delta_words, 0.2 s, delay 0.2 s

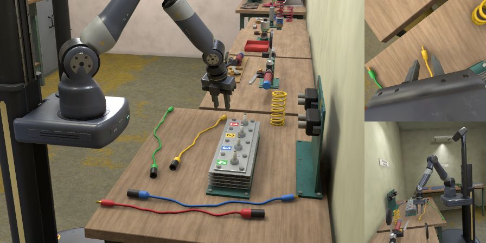R 141 594 1660, 17 93 31, 87 1 -49, 34. Base. Camera 659, 0 37 93, 100 0 0

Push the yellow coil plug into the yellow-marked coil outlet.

R right 6 down 5 away 11 ccw 1 B500500500
